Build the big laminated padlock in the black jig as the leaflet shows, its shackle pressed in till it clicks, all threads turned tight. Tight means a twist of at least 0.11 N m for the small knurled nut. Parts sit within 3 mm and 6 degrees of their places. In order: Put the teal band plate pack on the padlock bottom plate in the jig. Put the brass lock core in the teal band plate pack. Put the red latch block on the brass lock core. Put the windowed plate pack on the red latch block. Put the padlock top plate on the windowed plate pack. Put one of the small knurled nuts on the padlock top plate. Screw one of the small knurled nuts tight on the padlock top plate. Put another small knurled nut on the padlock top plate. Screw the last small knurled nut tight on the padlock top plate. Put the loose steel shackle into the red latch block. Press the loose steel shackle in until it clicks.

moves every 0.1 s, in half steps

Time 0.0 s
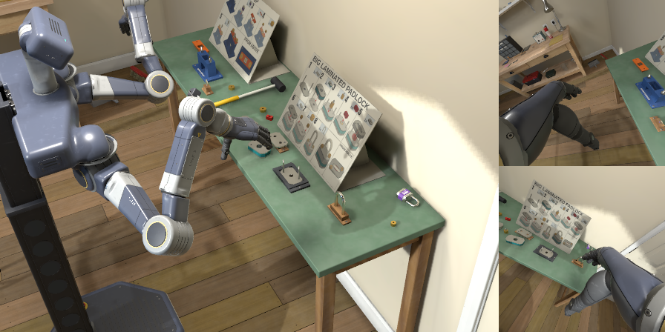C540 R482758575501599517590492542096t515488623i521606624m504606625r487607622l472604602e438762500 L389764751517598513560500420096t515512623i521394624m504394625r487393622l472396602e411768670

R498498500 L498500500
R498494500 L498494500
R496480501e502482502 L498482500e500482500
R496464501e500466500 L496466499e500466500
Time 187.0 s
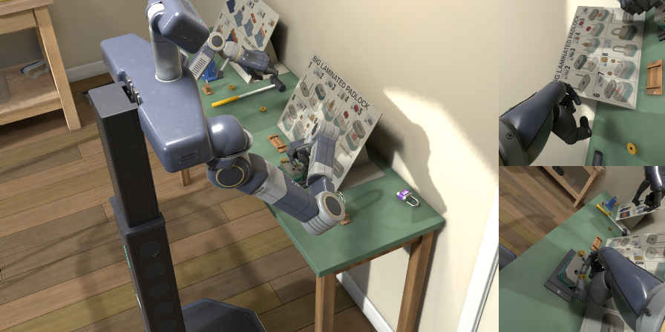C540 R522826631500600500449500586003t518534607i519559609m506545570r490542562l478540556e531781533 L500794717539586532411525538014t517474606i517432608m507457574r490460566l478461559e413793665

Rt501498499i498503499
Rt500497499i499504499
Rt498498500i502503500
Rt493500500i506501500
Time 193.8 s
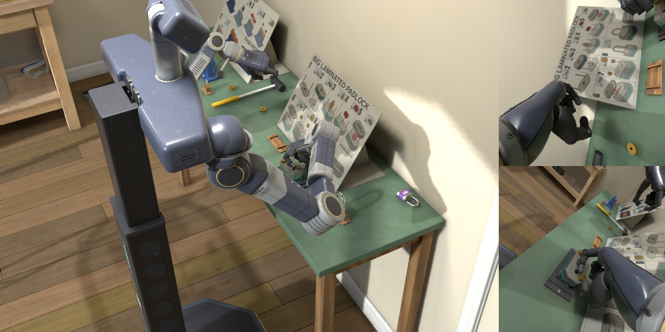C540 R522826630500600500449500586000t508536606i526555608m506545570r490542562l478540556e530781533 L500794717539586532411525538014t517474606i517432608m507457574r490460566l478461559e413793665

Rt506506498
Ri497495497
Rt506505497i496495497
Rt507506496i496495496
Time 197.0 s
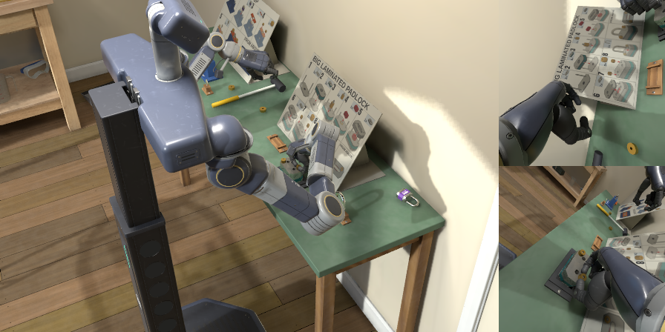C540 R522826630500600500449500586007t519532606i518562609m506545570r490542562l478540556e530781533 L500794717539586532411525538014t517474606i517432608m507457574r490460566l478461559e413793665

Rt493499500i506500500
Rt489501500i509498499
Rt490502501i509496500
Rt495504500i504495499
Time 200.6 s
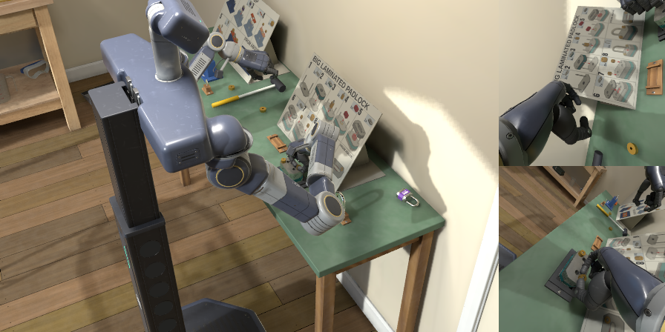C540 R522826631500600500449500586003t519534606i519559609m506545570r490542562l478540556e530781533 L500794717539586532411525538014t517474606i517432608m507457574r490460566l478461559e413793665

Rt500497500i498504499
Ri499505500
Rt497498500i503503500
Rt492500500i507500500
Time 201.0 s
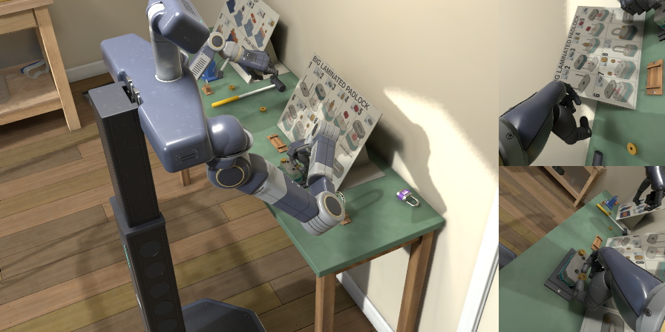C540 R523826630500600500449500586008t518531606i519564609m506545570r490542562l478540556e530781533 L500794717539586532411525538014t517474606i517432608m507457574r490460566l478461559e413793665

Rt489502500i509497500
Rt490502500i508496500
Rt496504500i503494499
Rt503507499i498492498
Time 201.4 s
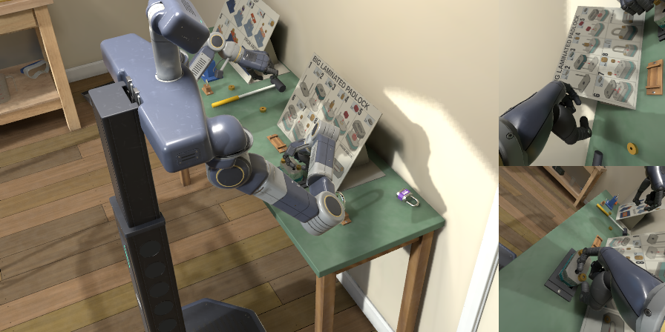C540 R522826630500600500449500586003t506534606i529559608m506545570r490542562l478540556e530781533 L500794717539586532411525538014t517474606i517432608m507457574r490460566l478461559e413793665

Rt506509498i494491497
Rt507507498
R498500498
Rt506505497
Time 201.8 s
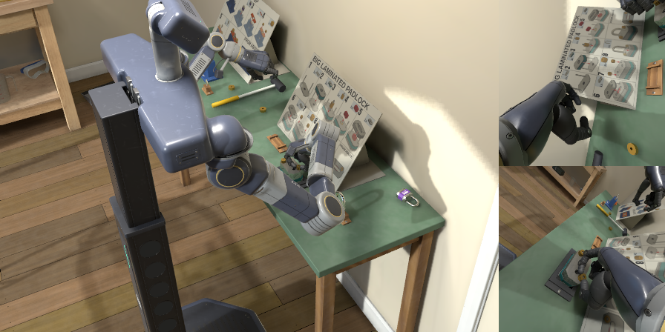C540 R522826630500600500449500586000t510536607i525556609m506545570r490542562l478540556e530781533 L500794717539586532411525538014t517474606i517432608m507457574r490460566l478461559e413793665

Rt507506497i497494496
Ri496494496
Rt507506496i496494496
Rt507507496i497493496
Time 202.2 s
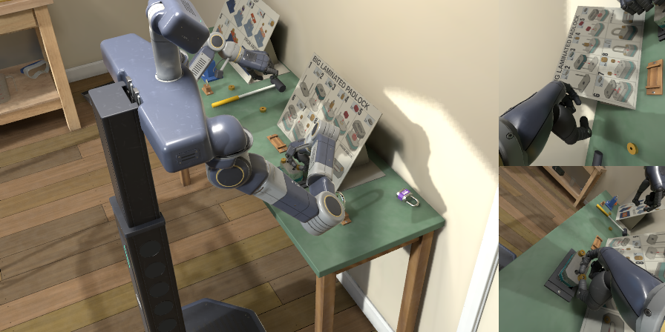C540 R522826631500600500449500586002t514535607i522559609m506545570r490542562l478540556e530781533 L500794717539586532411525538014t517474606i517432608m507457574r490460566l478461559e413793665

Ri498493496
Rt505507496
Rt502499500i498500499
Rt502498499i499502499
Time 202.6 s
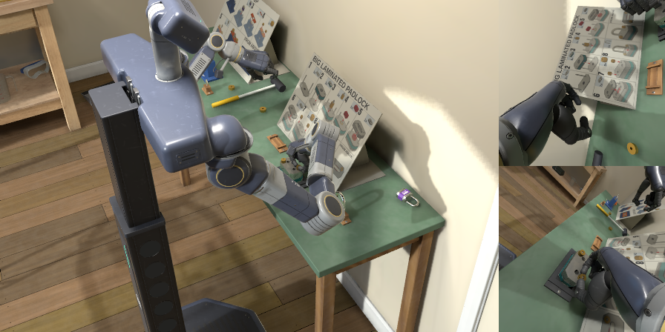C540 R522826631500600500449500586004t518534606i518560609m506545570r490542562l478540556e530781533 L500794717539586532411525538014t517474606i517432608m507457574r490460566l478461559e413793665

Rt501497500i499504500
Rt499498500i501503500
Rt494499500i505501500
Rt490501500i509498499
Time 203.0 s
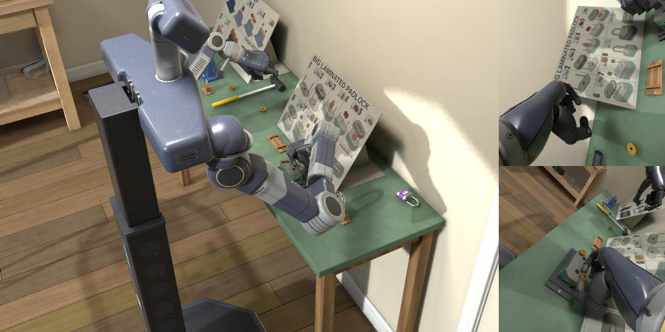C540 R522826630500600500449500586008t517531606i520563609m506545570r490542562l478540556e530781533 L500794717539586532411525538014t517474606i517432608m507457574r490460566l478461559e413793665

Rt489502500i509496499
Rt494503500i506495499
Rt500506499i500494499
Rt505509498i496492498
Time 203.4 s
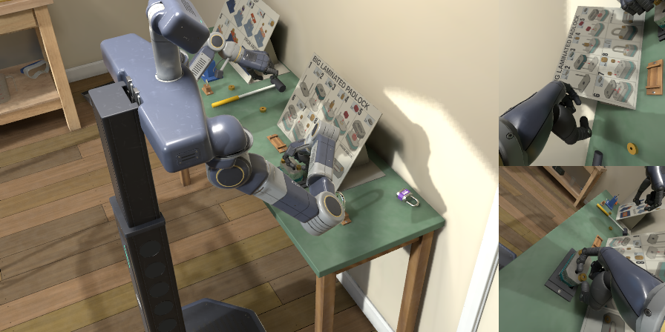C540 R522826630500600500449500586002t507535606i528558608m506545570r490542562l478540556e530781533 L500794717539586532411525538014t517474606i517432608m507457574r490460566l478461559e413793665

Rt506509498i495491497
Rt506506499i496495498
Rt506505498
Rt507505497i496495497
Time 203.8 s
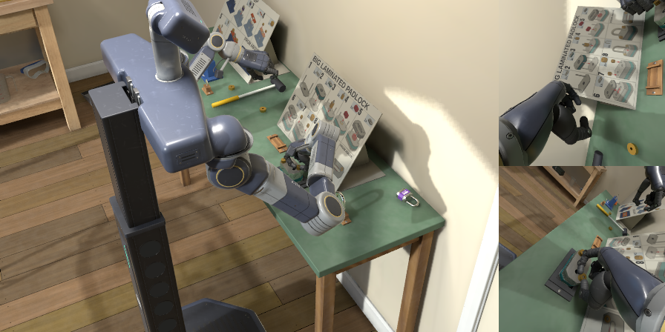C540 R522826630500600500449500586000t510536607i525556609m506545570r490542562l478540556e530781533 L500794717539586532411525538014t517474606i517432608m507457574r490460566l478461559e413793665

Rt507505497i496495497
Ri496495496
Rt506506496i496494496
Rt506507496
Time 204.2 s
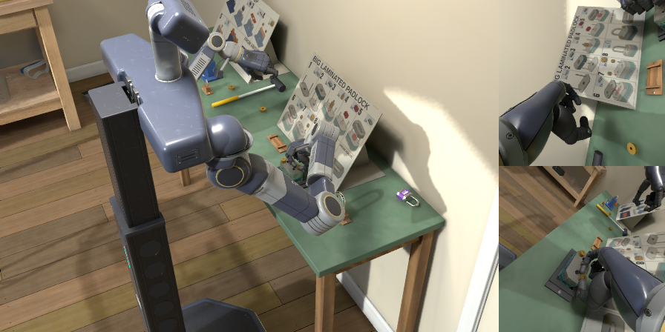C540 R522826630500600500449500586003t515534607i521559609m506545570r490542562l478540556e530781533 L500794717539586532411526538014t517474606i517432608m507457574r490460566l478461559e413793665

Ri499493496
Rt504508496
Rt501499499i499501499
Rt501497499i499504499
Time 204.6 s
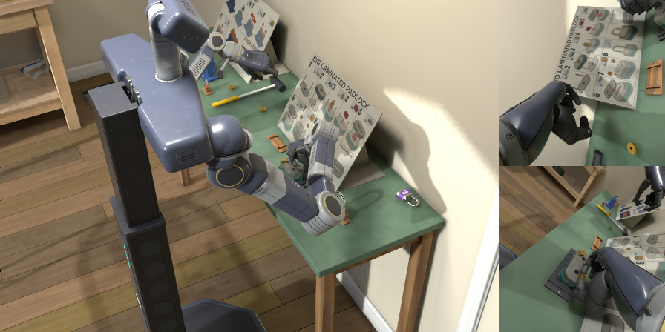C540 R522826631500600500449500586003t519534606i519560609m506545570r490542562l478540556e530781533 L500794717539586532411525538014t517474606i517432608m507457574r490460566l478461559e413793665

Rt499497500
Rt496498500i503502500
Rt491500500i507500500
Rt489502500i510497500
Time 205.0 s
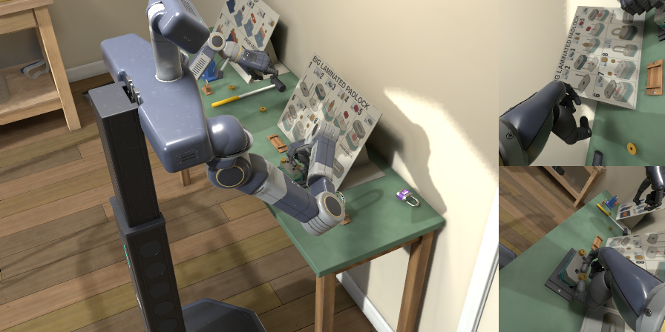C540 R522826630500600500449500586008t515531606i522563608m506545570r490542562l478540556e530781533 L500794717539586532411525538014t517474606i517432608m507457574r490460566l478461559e413793665

Rt491503501i507496500
Rt498504500i502494499
Rt504507499i497492498
Rt506509498i495491497
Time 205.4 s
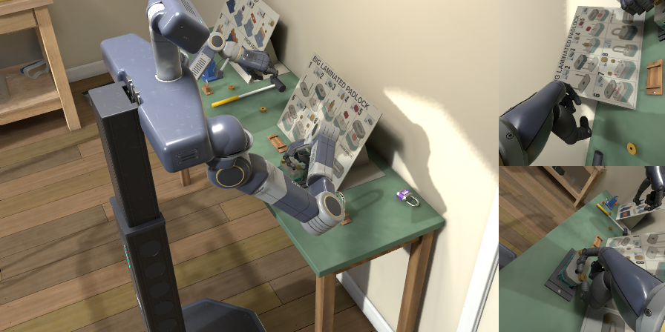C540 R522826630500600500449500586000t508535606i527556607m506545570r490542562l478540556e530781533 L500794717539586532411525538014t517474606i517432608m507457574r490460566l478461559e413793665

Rt506507498
Rt506506498
Ri496495497
Rt506505497
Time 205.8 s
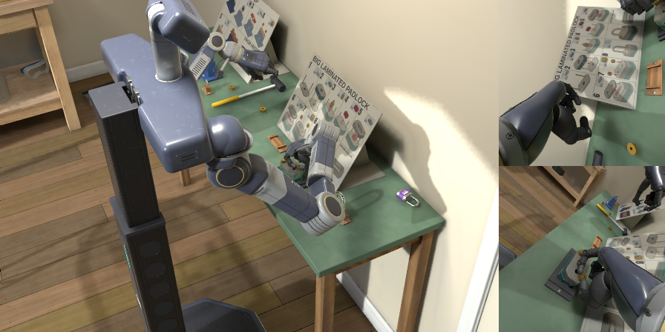C540 R522826630500600500449500586000t511536607i526556608m506545570r490542562l478540556e530781533 L500794717539586532411525538014t517474606i517432608m507457574r490460566l478461559e413793665

Rt506505497i495495497
Rt506506496
Rt506506496i496495496
Rt506507496i498494496
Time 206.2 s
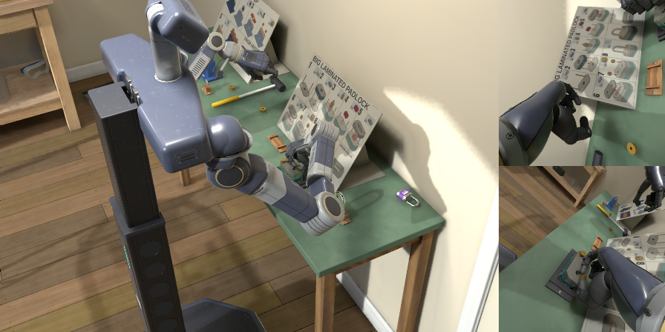C540 R522826630500600500449500586003t516534607i520558609m506545570r490542562l478540556e530781533 L500794717539586532411526538014t517474606i517432608m507457574r490460566l478461559e413793665

hold
Rt501499500i500500499
Rt500498500i499504500
Rt500497500i499505500
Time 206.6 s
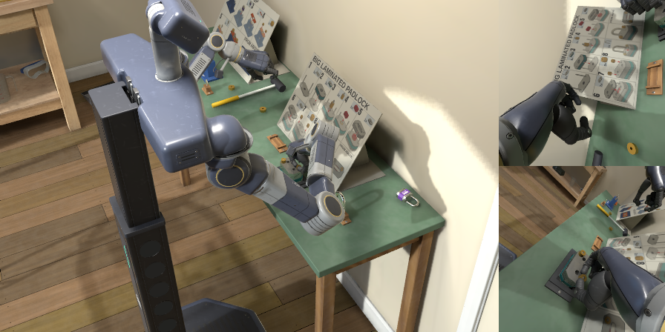C540 R522826631500600500449500586005t519533606i518560609m506545570r490542562l478540556e530781533 L500794717539586532411525538014t517474606i517432608m507457574r490460566l478461559e413793665

Rt497498500i501503500
Rt493499500i506500500
Rt489501500i510497500
Rt490502500i510496499
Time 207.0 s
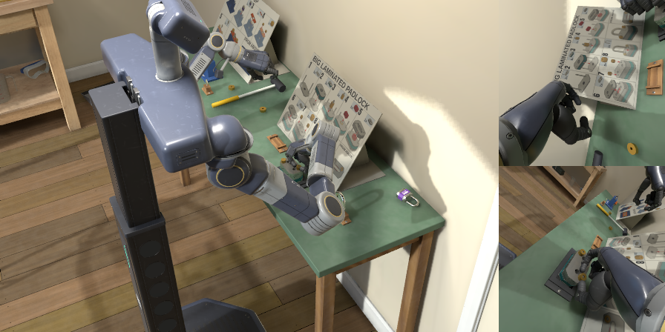C540 R522826630500600500449500586007t512531606i524562609m506545570r490542562l478540556e530781533 L500794717539586532411525538014t517474606i517432608m507457574r490460566l478461559e413793665

Rt495504500i504495499
Rt501507499i498493498
Rt505509498i494491497
Rt507507498
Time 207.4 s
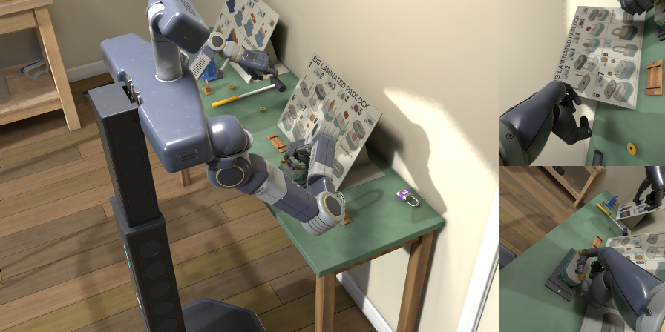C540 R522826630500600500449500586000t508536606i526555608m506545570r490542562l478540556e530781533 L500794717539586532411525538014t517474606i517432608m507457574r490460566l478461559e413793665

hold
Rt507505497i497495497
Ri496495497
Rt506505497
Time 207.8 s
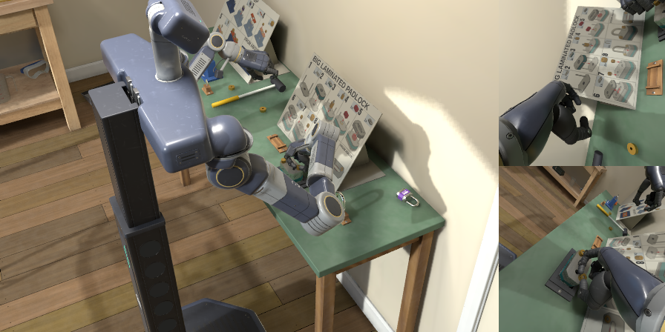C540 R522826630500600500449500586000t512536606i524556609m506545570r490542562l478540556e530781533 L500794717539586532411525538014t517474606i517432608m507457574r490460566l478461559e413793665

Rt506506497i497495496
Rt506506497i497495497
Rt506506497
hold
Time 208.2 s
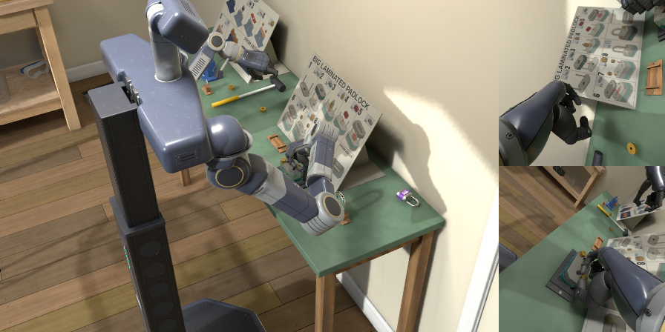C540 R521826630499600500449500586001t517535606i520558609m506545570r490542562l478540556e530781533 L500794717539586532411526538014t517474606i517432608m507457574r490460566l478461559e413793665

Rt502499500i498501500
Rt501498500i498504500
Rt500496500i498506500
Rt499497500i500504500
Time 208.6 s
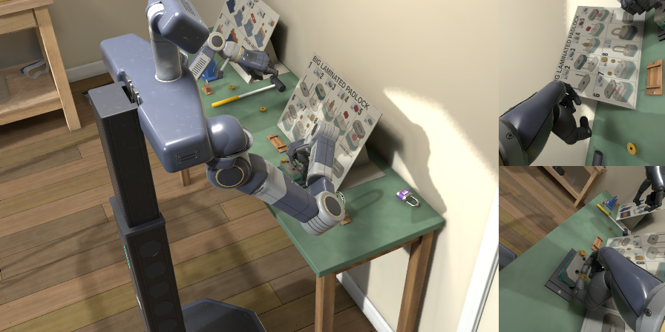C540 R522826630500600500449500586005t519533606i518562609m506545570r490542562l478540556e530781533 L500794717539586532411525538014t517474606i517432608m507457574r490460566l478461559e413793665

Rt494498500i504502500
Rt490500500i508498500
Rt489502500i510496499
Rt493503500i507495499
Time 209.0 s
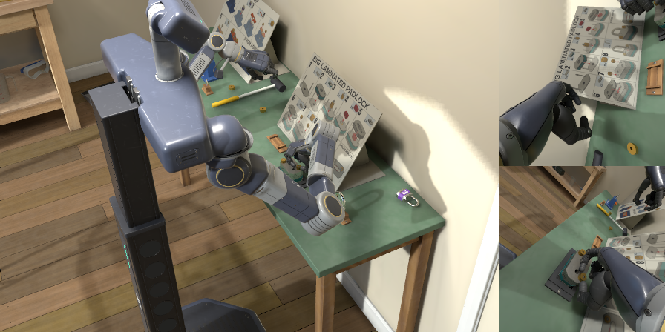C540 R522826630500600500449500586006t510532606i526561609m506545570r490542562l478540556e530781533 L500794717539586532411525538014t517474606i517432608m507457574r490460566l478461559e413793665

Rt499505500i501494499
Rt504508498i496492498
Rt506509497i494491497
Rt506506498i496494498
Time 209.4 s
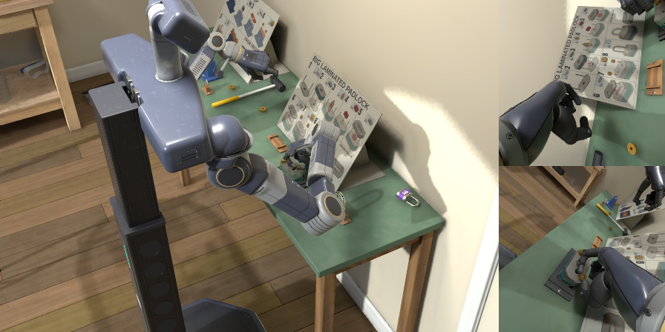C540 R522826630500600500449500586000t509537606i526555608m506545570r490542562l478540556e530781533 L500794717539586532411525538014t517474606i517432608m507457574r490460566l478461559e413793665

Rt506505498i496495497
Rt507505498
Rt507505497i496495496
Rt507505496
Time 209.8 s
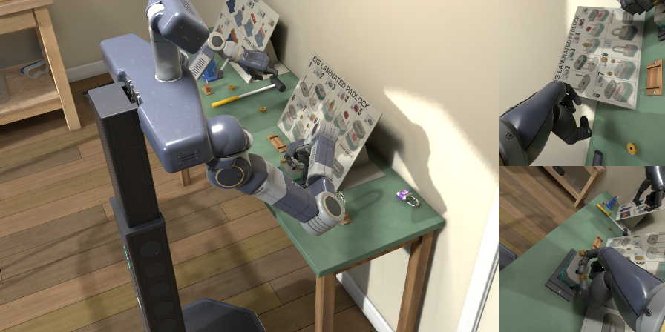C540 R522826630500600500449500586000t511536607i524557609m506545570r490542562l478540556e530781533 L500794717539586532411525538014t517474606i517432608m507457574r490460566l478461559e413793665

Rt507506496i496495496
Rt507506497
hold
Rt505507497
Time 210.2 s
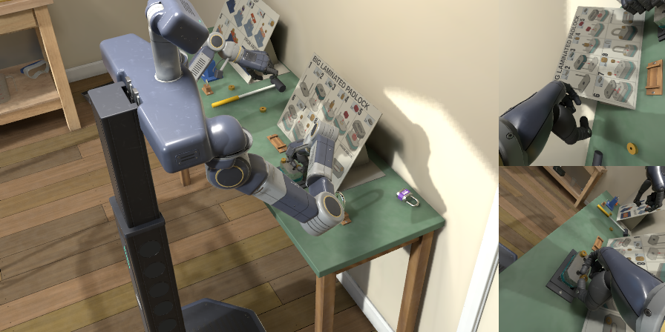C540 R521826630499600500449500586002t517535606i519558609m506545570r490542562l478540556e530781533 L500794717539586532411526538014t517474606i517432608m507457574r490460566l478461559e413793665

Rt502505498i500495497
Rt501501499i499500499
Rt502497500i499505500
Rt501496500i499505500
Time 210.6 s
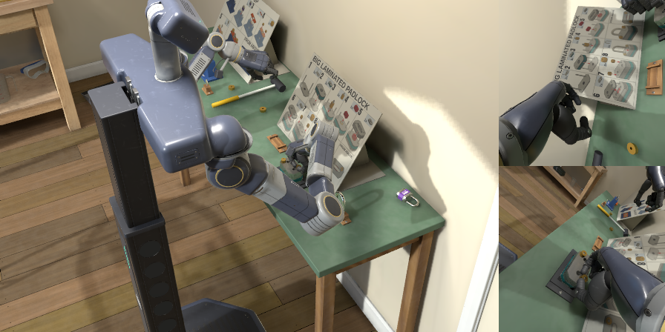C540 R522826630500600500449500586004t519534606i518560608m506545570r490542562l478540556e530781533 L500794717539586532411525538014t517474606i517432608m507457574r490460566l478461559e413793665

hold
Rt498499500i501501500
hold
Rt501500500i499500500
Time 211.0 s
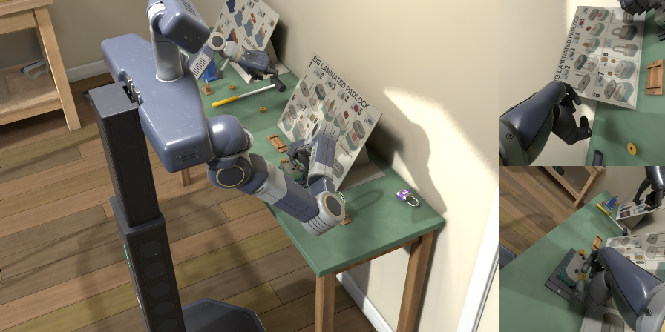C540 R522826631500600500449500586008t518531606i519563609m506545570r490542562l478540556e530781533 L500794717539586532411525538014t517474606i517432608m507457574r490460566l478461559e413793665

Rt500499500i499501499m500499501r500500501
Rt499498500m500499504r500498504l500500502
Rm500500502
Ri500501500m500500502
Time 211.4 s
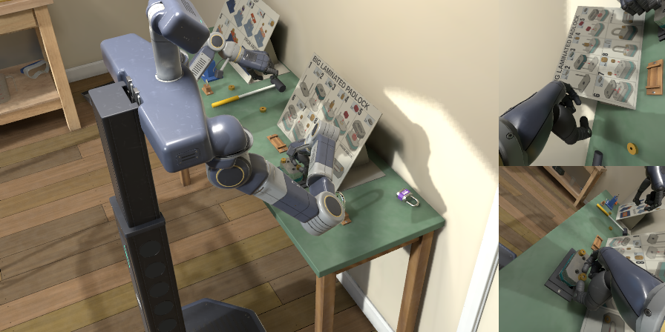C540 R522826630500600500449500586010t517530606i518564608m506544573r490540565l478540557e530781533 L500794717539586532411525538014t517474606i517432608m507457574r490460566l478461559e413793665

R500500498m500500502l501500501
Rm500500501
Rm500500501
Rl500499501
R500498498
hold
Rt500504501i500495500
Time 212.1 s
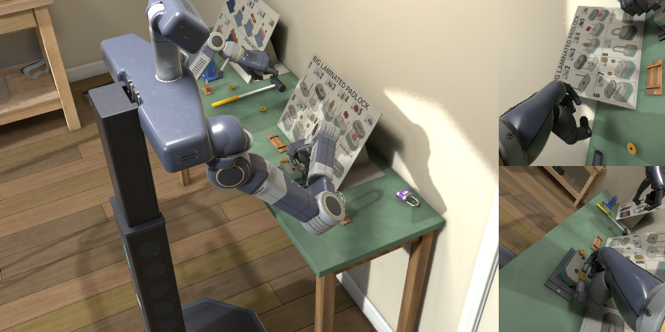C540 R523826631500600500449500586010t517529606i518565608m506544574r490540566l478539559e530781533 L500794717539586532411525538014t517474606i517432608m507457574r490460566l478461559e413793665

hold
Ri501495500
Rt500502500i500499500
hold
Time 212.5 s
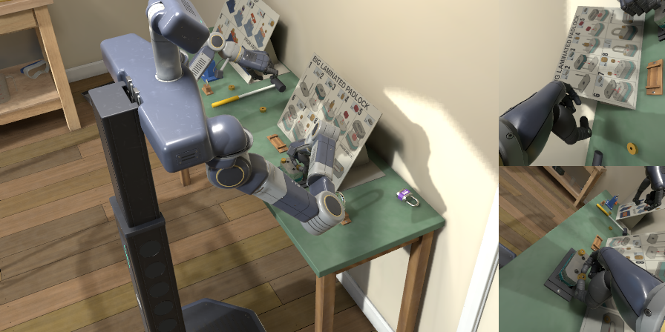C540 R523826631500600500449500586004t517533607i518561608m506544574r490540566l478539559e530781533 L500794717539586532411525538014t517474606i517432608m507457574r490460566l478461559e413793665

Rt500498499i500498499
Rt501508495i502489494m500500498r500500498l500500499
Rt503516490i504481489m500500497r500500497l501500497
R498498498502504500500t503520488i505479486m500500497r500500497
R499498496502512500500m500500497r500500497l501501497
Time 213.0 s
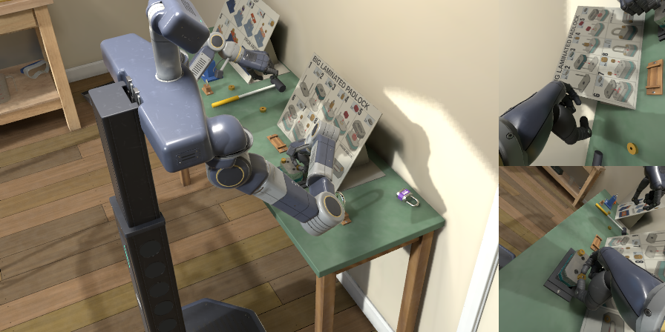C540 R523826631500600500451499587003t517534606i518560608m506544571r490540563l479539556e530781533 L500794717539586532411525538014t517474606i517432608m507457574r490460566l478461559e413793665

R499500496500518500500t503522487i505478485m500500497r500500497
R501500496500520500500m500500497r500500497l500500498
R500500498500522500500i505477484m500500497r500500497l500500498
R500500498500522500500
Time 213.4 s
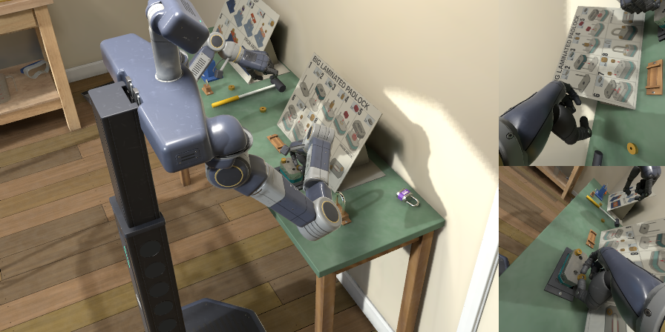C540 R522826631500600500465500594002t515534606i519559609m506544567r490540559l479540554e529783531 L500794717539586532411526538014t517474606i517432608m507457574r490460566l478461559e413793665

R501500496500522500500t505521486m500500497r500501498l500501498e496504489
R501500496500522500500
R501500496500522500500m500500497r500501498l500501498
R501500496500520500500
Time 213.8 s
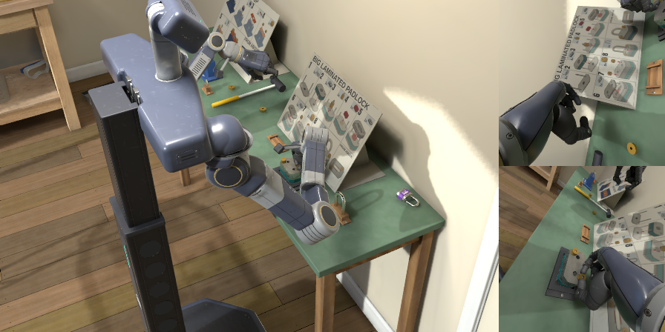C540 R522826631500600500481500598002t516535606i519559609m506544564r491541557l478541551e527785529 L500794717539586532411525538014t517474606i517432608m507457574r490460566l478461559e413793665

R501500496500520500500
R501500496500522500500m500501499r499501499l500501500
R501500496500522500500
R501500496500522500500
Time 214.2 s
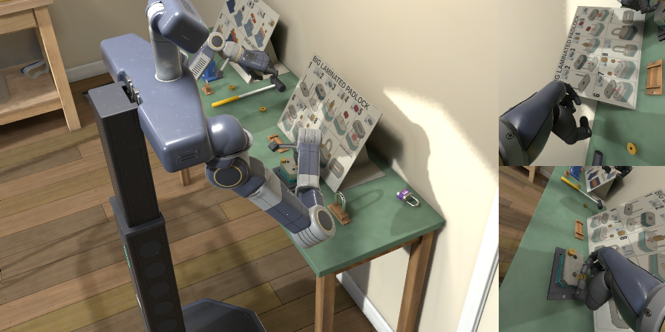C540 R522826631500600500497500600003t516535606i519559609m506545563r490542556l478542551e524787528 L500794717539586532411525538014t517474606i517432608m507457574r490460566l478461559e413793665

R501500496500522500500r500502499
R501500496500522498500
R501500496500522500500
R501500496500522500500
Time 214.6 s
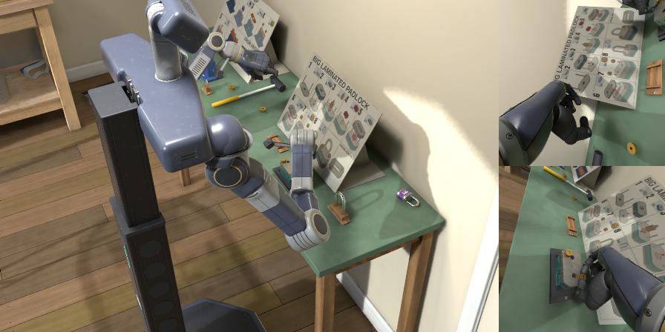C540 R522826631500600501513499599003t516535606i519559609m506545563r490543555l478542551e521790528 L500794717539586532411526538014t517474606i517432608m507457574r490460566l478461559e413793665

R501500494500520500500
R501500494500520500500e493506503
R501500496498522500500
R501500494500522500500
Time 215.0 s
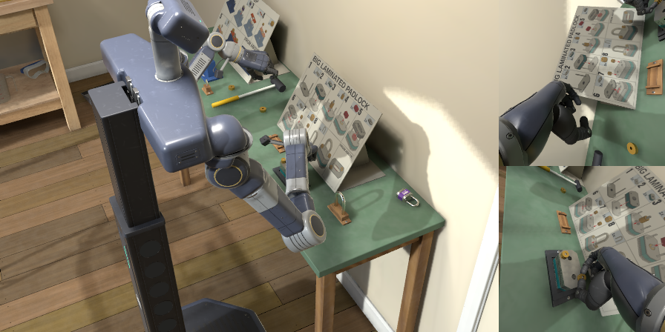C540 R522826631500600500528500596003t516535606i519559609m506545563r490543555l478542551e519792528 L500794717539586532411526538014t517474606i517432608m507457574r490460566l478461559e413793665

R501500494500522500500
R501500494500522500500t506521486
R501500494500522500500
R501500494500522500500
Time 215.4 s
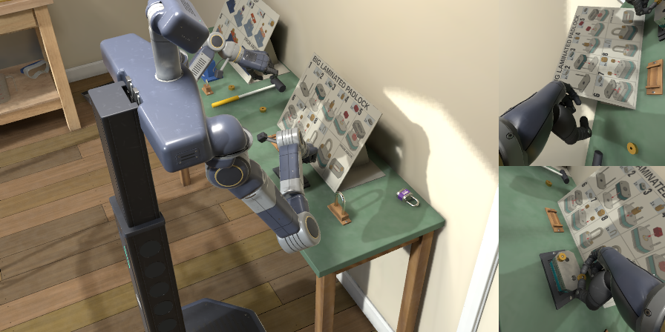C540 R522826630500600501543499590003t516535606i519560609m506545563r490543555l478542551e516794529 L500794717539586532411525538014t517474606i517432608m507457574r490460566l478461559e413793665

R501500494498522500500
R501500494498522500500
R501500494500524500500
R501500494500524500500
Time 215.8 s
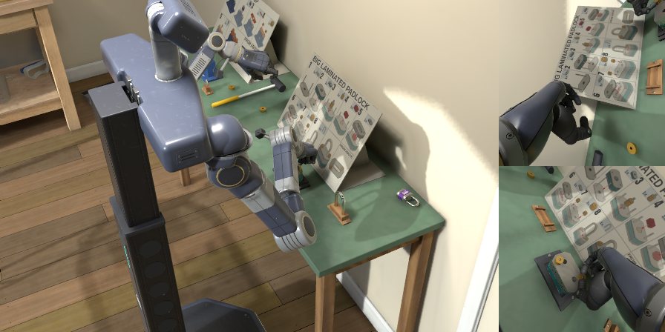C540 R522826630500600501558499582003t515535606i519560609m506545563r490543555l478542551e513796532 L500794717539586532411525538014t517474606i517432608m507457574r490460566l478461559e413793665

R501500494500522502500
R501502492500522502500t508522485
R501502492500524500500
R501502492498524500500e502498516
